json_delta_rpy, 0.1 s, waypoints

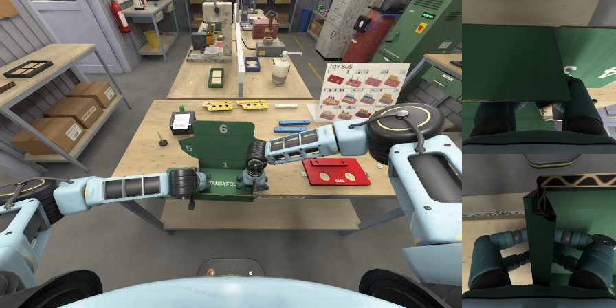R 416 -91 845, 0 -4 -100, 5 100 -4, 5, tips 19 -7 106, 19 14 105, -19 14 106, -19 -7 105. L 430 127 877, 49 -1 -87, 3 100 0, 0, tips 19 6 129, 19 -8 125, -19 -7 125, -19 8 125. Base. Head 0 52. Camera 125 -1 1442, 62 0 -78, 0 -100 0

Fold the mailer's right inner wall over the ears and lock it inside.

{"right": {"position": {"x": 0.0, "y": -2.0, "z": 4.0}, "rotation": {"roll": -7.3, "pitch": 0.5, "yaw": 0.0}, "grip": 0.00, "thumb": {"thumb_x": 0.0, "thumb_y": 3.0, "thumb_z": -1.0}, "index": {"index_x": 0.0, "index_y": -3.0, "index_z": -1.1}, "middle": {"middle_x": 0.0, "middle_y": -2.9, "middle_z": -1.1}, "ring": {"ring_x": 0.0, "ring_y": 3.8, "ring_z": -1.2}}, "left": {"position": {"x": 0.4, "y": 0.1, "z": -4.0}, "rotation": {"roll": -0.1, "pitch": -0.1, "yaw": -0.4}, "thumb": {"thumb_x": 0.3, "thumb_y": -8.6, "thumb_z": -4.1}, "index": {"index_x": 0.0, "index_y": 7.6, "index_z": -3.6}, "middle": {"middle_x": 0.0, "middle_y": 8.3, "middle_z": -4.4}, "ring": {"ring_x": 0.0, "ring_y": -8.0, "ring_z": -3.9}}, "base": {"forward": 0.2, "left": 0.0, "turn_left": 0.0}, "head": {"pan": -0.1, "tilt": 0.0}}
